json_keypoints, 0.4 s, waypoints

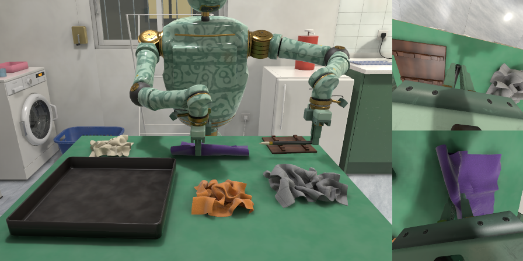R 479 -7 29, -22 -2 -98, -98 -3 22, 15. L 454 402 67, 0 0 -100, 100 3 0, 12. Base. Camera 1461 57 479, -93 -7 -36, -7 100 -1
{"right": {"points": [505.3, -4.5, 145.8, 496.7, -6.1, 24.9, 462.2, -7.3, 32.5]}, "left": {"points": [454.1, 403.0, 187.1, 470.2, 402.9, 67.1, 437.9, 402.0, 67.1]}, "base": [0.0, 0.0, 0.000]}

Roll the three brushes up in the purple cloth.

{"right": {"points": [511.5, -5.6, 136.9, 501.9, -6.8, 16.2, 470.4, -8.0, 23.0]}, "left": {"points": [454.0, 403.0, 187.2, 466.3, 402.8, 67.2, 441.6, 402.0, 67.2]}, "base": [0.0, 0.1, 0.000]}
